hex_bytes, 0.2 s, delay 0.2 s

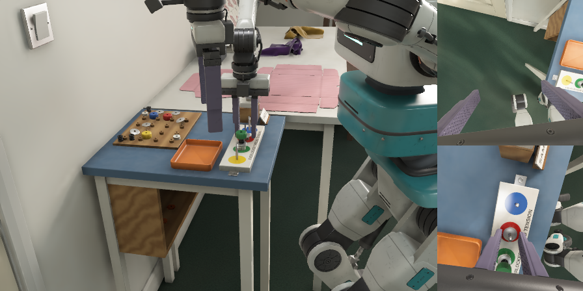R 53 523 1119, 0 100 0, 98 0 -19, 34. L -27 303 754, 0 100 0, -12 0 99, 128. Base. Camera 561, -2 45 89, 100 4 0

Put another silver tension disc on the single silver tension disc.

8017C36EA7F680F7E3BB8800800800800800800000800800800
